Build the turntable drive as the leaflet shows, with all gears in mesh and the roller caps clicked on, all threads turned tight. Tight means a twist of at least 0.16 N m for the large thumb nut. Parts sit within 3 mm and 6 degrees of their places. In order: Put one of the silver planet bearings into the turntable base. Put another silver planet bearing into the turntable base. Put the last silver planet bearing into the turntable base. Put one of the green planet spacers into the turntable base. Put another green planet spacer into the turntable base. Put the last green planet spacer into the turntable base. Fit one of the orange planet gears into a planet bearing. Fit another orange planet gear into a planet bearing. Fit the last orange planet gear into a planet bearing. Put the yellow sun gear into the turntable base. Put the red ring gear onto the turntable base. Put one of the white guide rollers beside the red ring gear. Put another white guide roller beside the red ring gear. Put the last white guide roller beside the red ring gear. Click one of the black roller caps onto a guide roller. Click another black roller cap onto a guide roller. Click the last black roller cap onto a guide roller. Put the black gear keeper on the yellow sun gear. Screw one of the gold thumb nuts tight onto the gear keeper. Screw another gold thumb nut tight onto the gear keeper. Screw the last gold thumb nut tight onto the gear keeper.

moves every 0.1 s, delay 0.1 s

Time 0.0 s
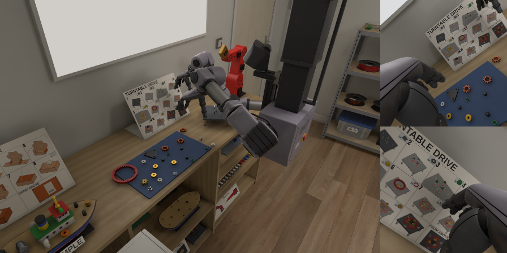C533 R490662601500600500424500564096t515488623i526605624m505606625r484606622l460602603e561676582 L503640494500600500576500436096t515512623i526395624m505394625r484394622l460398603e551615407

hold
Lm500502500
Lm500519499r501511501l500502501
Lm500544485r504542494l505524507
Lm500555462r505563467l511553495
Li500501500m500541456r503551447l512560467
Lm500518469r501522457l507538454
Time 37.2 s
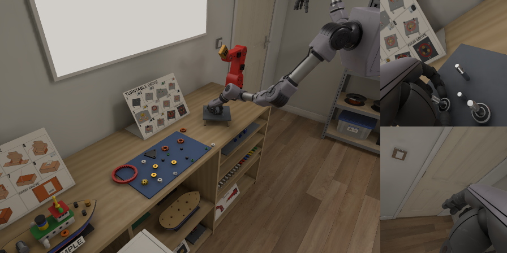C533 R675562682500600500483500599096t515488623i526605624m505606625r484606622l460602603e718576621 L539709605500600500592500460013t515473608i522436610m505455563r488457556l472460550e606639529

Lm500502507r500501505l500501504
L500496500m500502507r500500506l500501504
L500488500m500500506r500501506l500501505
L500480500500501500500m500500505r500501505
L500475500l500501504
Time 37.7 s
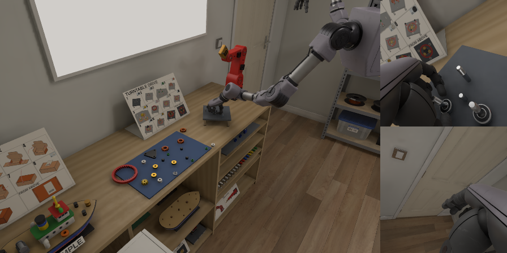C533 R675562682500600500483500599096t515488623i526605624m505606625r484606622l460602603e718576621 L539706605500600500592500460015t515475608i523433610m505457571r488459562l473462556e605638528

L500474495500499500500
L500476488500497500500
L501484475500493499500r500501501
L501493459500489499500
L502499446500487499500
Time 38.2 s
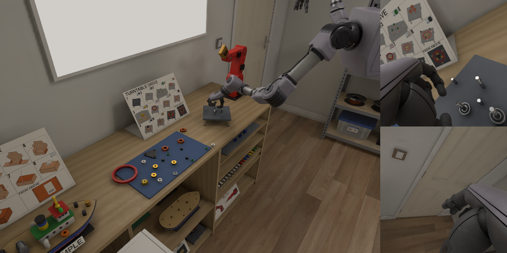C533 R675562682500600500483500598096t515488623i526605624m505606625r484606622l460602603e718576622 L539694600500600500593500464015t515475608i523433610m505457574r489460566l473463560e598631517

L502502440500485500500
L501504439500484500500
L502508438500484499500
L501511439500484499500
L502515440499484499500
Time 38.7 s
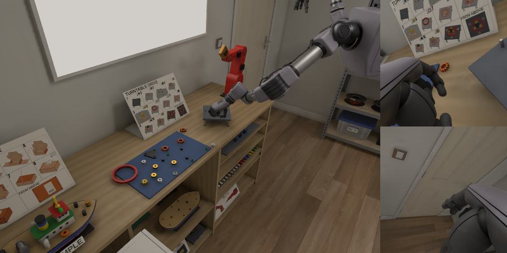C533 R675562682500600500483500598096t515488623i526605624m505606625r484606622l460602603e718576622 L540696568500600501600500491015t515475608i523433610m505457574r489460566l473463560e588609496

L502518441499485499500
L501521440500485500500
L501521443500485500500
L502520444499485500500
L502517453499488500500
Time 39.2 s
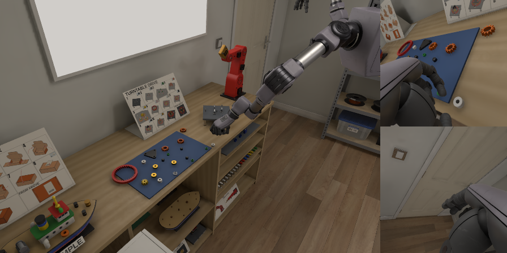C533 R675562682500600500483500598096t515488623i526605624m505606625r484606622l460602603e718576622 L541705537500600501598500520015t515475608i523433610m505457574r489460566l473463560e589601486

L502513465500491500500
L501507480500495500500
L500503491
hold
hold
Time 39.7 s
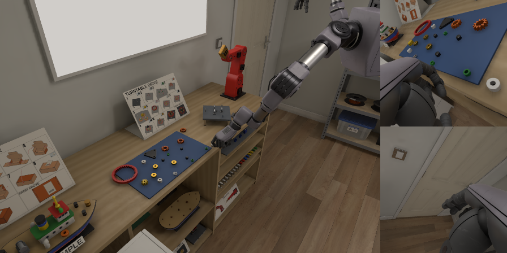C533 R675562682500600500483500599096t515488623i526605624m505606625r484606622l460602603e718576622 L542711520500600500594500534015t515475608i523433610m505457574r489460566l473463560e593602481

hold
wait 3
L500500501500499500500
hold
hold
hold
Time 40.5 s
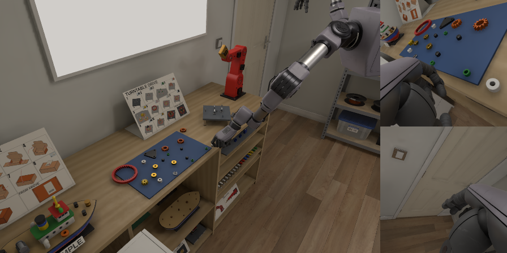C533 R675562682500600500483500599096t515488623i526605624m505606625r484606622l460602603e718576621 L541711521500600500594500534015t515475608i523433610m505457574r489460566l473463560e593603481

B499503500
B495510500
B490521500
B485532500
B481542500
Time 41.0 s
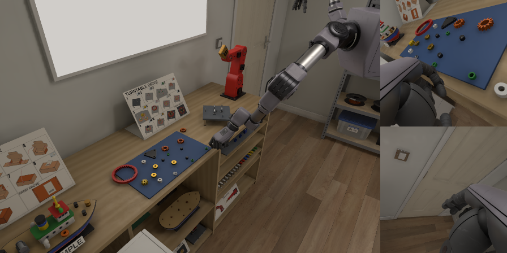C533 R670562678500600500483500598096t515488623i526605624m505606625r484606622l460602603e714576619 L537711517500600500594500534015t515475608i523433610m505457574r489460566l473463560e590603478

L499499499 B478549500
B475555500
B473558500
B472559500
B473559500
